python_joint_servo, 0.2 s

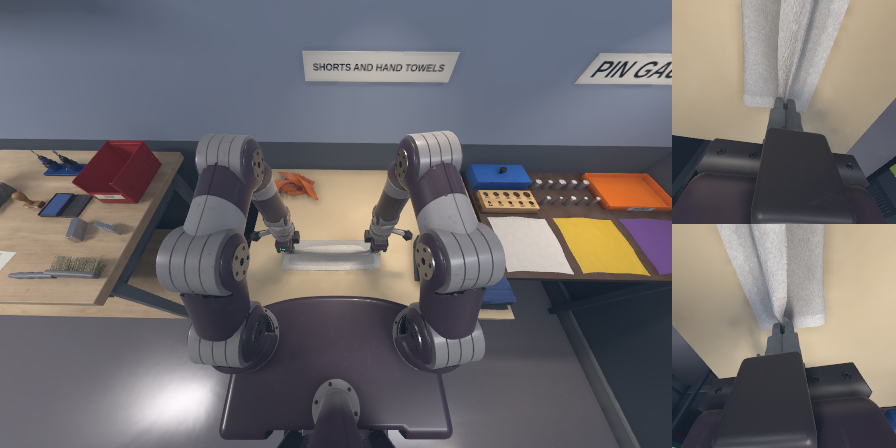R joints -9 32 31 109 -1 8 -80, 372 -142 872, 0 0 -100, 100 0 0, 4. L joints -4 29 36 107 1 8 -87, 370 168 871, 1 0 -100, -100 0 -1, 4. Torso joints 761. Base. Head 0 58. Camera 11 0 1623, 53 0 -85, 0 -100 0
right.servo_j([-0.150, 0.557, 0.550, 1.897, -0.017, 0.134, -1.402])
right.gripper.move(0.004)
left.servo_j([-0.068, 0.504, 0.635, 1.862, 0.011, 0.131, -1.517])
left.gripper.move(0.004)
torso.move(0.761)
base.move(0.000, 0.000, 0.000)
head.move(-0.001, 1.011)

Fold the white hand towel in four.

right.servo_j([-0.159, 0.598, 0.604, 1.896, -0.039, 0.041, -1.372])
right.gripper.move(0.000)
left.servo_j([-0.072, 0.543, 0.689, 1.864, 0.027, 0.038, -1.530])
left.gripper.move(0.000)
